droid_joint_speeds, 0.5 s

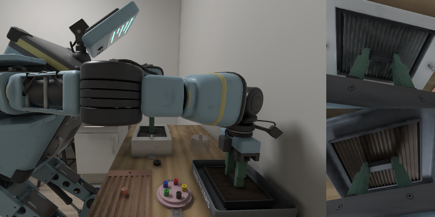R joints 126 36 -98 63 -85 86 -153, 651 -317 841, 0 0 -100, -1 -100 0, 39. L joints 138 13 -101 105 102 -79 88, 429 -7 878, 1 0 -100, -3 -100 0, 39. Torso joints 323. Base. Camera 424 -684 1093, 8 98 -18, 100 -8 2

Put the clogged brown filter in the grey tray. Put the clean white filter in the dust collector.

[-0.02, 0.00, 0.00, 0.00, -0.01, -0.02, 0.00, 0.70, -0.04, -0.01, -0.03, 0.00, -0.04, 0.03, 0.01, 0.70, 0.000, 0.000, 0.000, 0.000]
